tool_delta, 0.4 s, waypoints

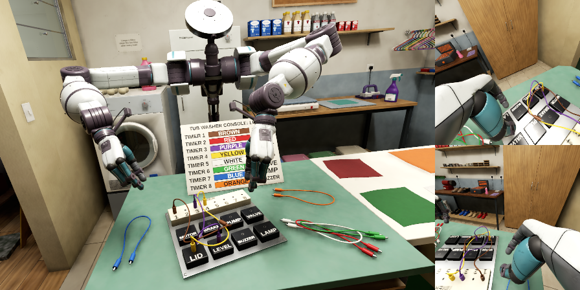R -269 351 660, 50 86 6, 10 1 -99, 14, tips 22 34 153, 23 82 155, 8 55 93. L 74 352 625, -24 97 7, -7 -9 99, 21, tips 21 -29 153, 22 -87 155, 8 -55 93. Base. Camera 536, -2 35 94, 100 7 0

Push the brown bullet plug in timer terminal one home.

R521482551499503500499t500500500i500500500m500500500 L500500500500500500499t500499501i500500500m500500500 B500500500
